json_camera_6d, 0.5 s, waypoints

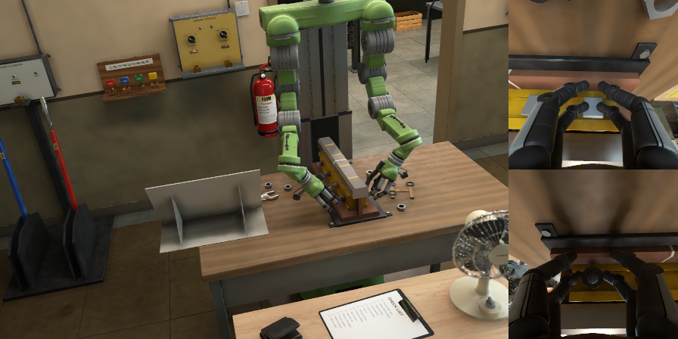R 301 126 1851, 69 58 44, -17 -46 87, 47, tips 18 -31 147, 18 32 147, -18 22 148, -18 -25 148. L 462 94 1864, -49 81 34, 16 47 -87, 11, tips 18 14 147, 18 -14 147, -18 -14 146, -18 13 146. Base. Camera 1099, -12 -87 -48
{"right": {"position": [0.301, 0.126, 1.851], "rotation": [-0.703, 0.675, 0.222, -0.168, -0.461, 0.871], "gripper": 0.047, "thumb": [0.018, -0.031, 0.147], "index": [0.018, 0.032, 0.147], "middle": [-0.018, 0.022, 0.148], "ring": [-0.018, -0.025, 0.148]}, "left": {"position": [0.462, 0.094, 1.864], "rotation": [0.859, 0.367, 0.358, 0.163, 0.466, -0.870], "gripper": 0.011, "thumb": [0.018, 0.014, 0.147], "index": [0.018, -0.014, 0.147], "middle": [-0.018, -0.014, 0.146], "ring": [-0.018, 0.013, 0.146]}, "base": [0.000, 0.000, 0.000]}

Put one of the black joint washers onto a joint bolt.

{"right": {"position": [0.317, 0.124, 1.853], "rotation": [-0.702, 0.677, 0.223, -0.168, -0.461, 0.871], "gripper": 0.047, "thumb": [0.019, -0.031, 0.147], "index": [0.018, 0.031, 0.147], "middle": [-0.018, 0.015, 0.146], "ring": [-0.018, -0.018, 0.147]}, "left": {"position": [0.459, 0.094, 1.862], "rotation": [0.858, 0.367, 0.360, 0.166, 0.464, -0.870], "gripper": 0.011, "thumb": [0.018, 0.014, 0.147], "index": [0.018, -0.014, 0.147], "middle": [-0.018, -0.014, 0.147], "ring": [-0.018, 0.015, 0.147]}, "base": [0.000, 0.000, 0.000]}
